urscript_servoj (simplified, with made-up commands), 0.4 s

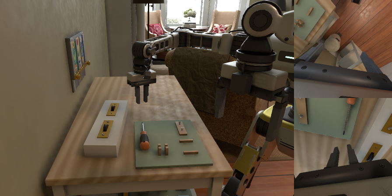R joints 99 83 -101 102 -90 87 -64, 384 -443 111, 1 -1 -100, 99 -13 1, 24. L joints 104 19 -85 83 -78 101 -114, 463 51 249, 0 0 -100, 0 100 0, 110. Torso joints 336. Base. Camera 878 272 483, -54 -75 -39, -81 59 0
right: servoj([1.7241, 1.4559, -1.7703, 1.7865, -1.5717, 1.5159, -1.1150])
right: rq_move(198)
left: servoj([1.8130, 0.3323, -1.4888, 1.4489, -1.3587, 1.7559, -1.9942])
left: rq_move(0)
set_torso([0.336])
set_base([0.000, 0.000, 0.0000])

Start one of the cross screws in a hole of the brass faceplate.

right: servoj([1.6804, 1.5473, -1.7496, 2.2106, -1.6117, 1.5085, -1.2027])
set_base([0.000, 0.000, -0.0003])
